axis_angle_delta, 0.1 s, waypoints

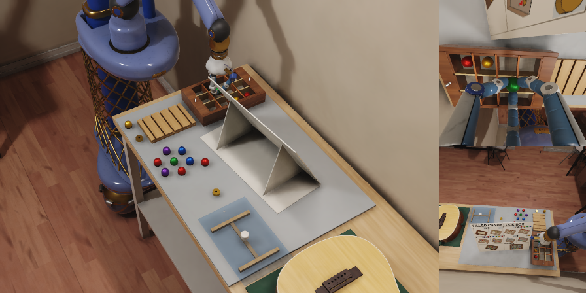R 473 155 116, 0 -1 -100, -49 -87 1, 20, tips 0 -18 147, 16 9 146, -16 10 147. Base. Camera 1757 -648 1441, -57 36 -73, 53 85 0

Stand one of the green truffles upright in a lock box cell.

position: 2.0 1.3 -2.4; rotation: 0.32 -0.45 0.83 0.8; gripper: 0.5; thumb: 0.0 0.4 -0.2; index: -0.4 -0.2 -0.2; middle: 0.5 -0.4 -0.3
base: 0.0 0.0 0.0
